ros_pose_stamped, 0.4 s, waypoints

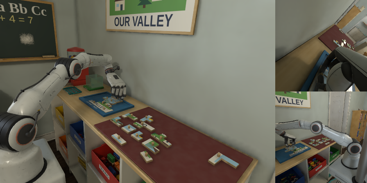R 691 280 19, -6 1 -100, 11 -99 -2, 0, tips 24 51 154, 26 79 156, 9 64 89, -14 61 79, -31 60 72. Base. Camera 50 -639 479, 63 70 -33, 75 -65 5
pose: {position: {x: 0.6906, y: 0.2801, z: 0.0191}, orientation: {x: -0.998, y: -0.057, z: 0.028, w: 0.008}}
gripper: {position: 0.0000}
thumb: {thumb_x: 0.0245, thumb_y: 0.0509, thumb_z: 0.1543}
index: {index_x: 0.0264, index_y: 0.0789, index_z: 0.1562}
middle: {middle_x: 0.0094, middle_y: 0.0641, middle_z: 0.0890}
ring: {ring_x: -0.0141, ring_y: 0.0610, ring_z: 0.0795}
little: {little_x: -0.0312, little_y: 0.0595, little_z: 0.0721}
base: {forward: 0.0000, left: 0.0000, turn_left: 0.000}

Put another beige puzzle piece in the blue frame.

pose: {position: {x: 0.6909, y: 0.2802, z: 0.0132}, orientation: {x: -0.998, y: -0.056, z: 0.003, w: -0.011}}
thumb: {thumb_x: 0.0253, thumb_y: 0.0554, thumb_z: 0.1523}
index: {index_x: 0.0272, index_y: 0.0741, index_z: 0.1540}
middle: {middle_x: 0.0094, middle_y: 0.0638, middle_z: 0.0894}
ring: {ring_x: -0.0146, ring_y: 0.0607, ring_z: 0.0795}
little: {little_x: -0.0304, little_y: 0.0591, little_z: 0.0726}
base: {forward: -0.0001, left: 0.0000, turn_left: 0.000}
